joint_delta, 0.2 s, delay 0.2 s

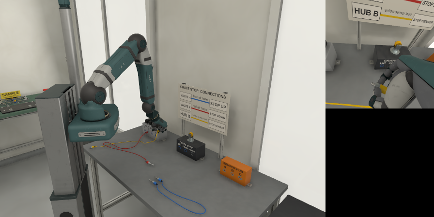R joints -42 47 129 -26 47, 368 321 998, -26 36 -89, 97 7 -25, 3, tips 19 34 106, 18 57 108, 7 45 63. Torso joints 868. Base. Camera 276 -1020 1625, 9 94 -33, 100 -10 -1

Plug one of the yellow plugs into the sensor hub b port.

R634508428601529497t500508496i501491496m500500500 B500500500
